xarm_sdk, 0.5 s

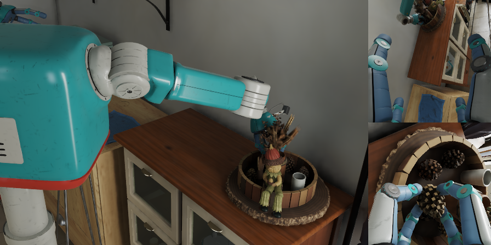R 360 -652 95, -38 -43 -82, -86 49 14, 30, tips 0 -23 122, 22 0 122, 0 20 123, -22 0 123. L 354 77 440, 0 -84 -54, -100 2 -2, 126, tips 0 73 123, 73 0 123, 0 -73 123, -73 0 123. Camera -784 -481 799, 88 9 -47, 11 -99 1
right.set_servo_cartesian([360.4, -652.4, 95.1, 170.1, -33.8, -114.0])
right.set_gripper_position(205)
right.move_thumb(0.0, -23.4, 122.3)
right.move_index(22.4, 0.0, 122.5)
right.move_middle(0.0, 20.4, 123.0)
right.move_ring(-21.8, 0.0, 122.9)
left.set_servo_cartesian([354.1, 77.4, 439.9, -177.8, -57.5, -92.8])
left.set_gripper_position(850)
left.move_thumb(0.0, 72.7, 123.1)
left.move_index(72.8, 0.0, 123.1)
left.move_middle(0.0, -72.8, 123.1)
left.move_ring(-72.8, 0.0, 123.1)

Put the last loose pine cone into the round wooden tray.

right.set_servo_cartesian([360.8, -652.1, 95.3, 170.1, -33.8, -114.0])
right.set_gripper_position(239)
right.move_thumb(0.0, -24.5, 122.4)
right.move_index(24.6, 0.0, 122.5)
right.move_middle(0.0, 24.7, 123.0)
right.move_ring(-24.4, 0.0, 122.9)
left.set_servo_cartesian([354.3, 77.5, 439.8, -177.7, -57.5, -92.9])
